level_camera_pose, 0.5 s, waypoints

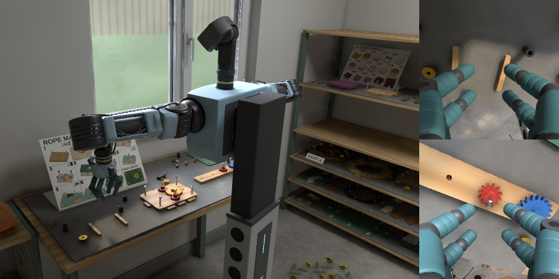R 117 725 1721, -1 100 0, 42 1 91, 32, tips 18 -24 131, 19 24 131, -19 24 131, -19 -24 131. L -365 692 1254, 0 100 0, 61 0 80, 33, tips 19 25 131, 19 -25 131, -19 -25 131, -19 25 131. Base. Camera 820, 1 34 94, 100 -4 0
R529681680499600500542501591032t500500500i500500500m500500500r500500500 L409673563500600500561500580033t500500500i500500500m500500500r500500500 B500500500

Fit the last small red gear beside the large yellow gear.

R529692680500600500540500592032 L409673563500600500561500580034
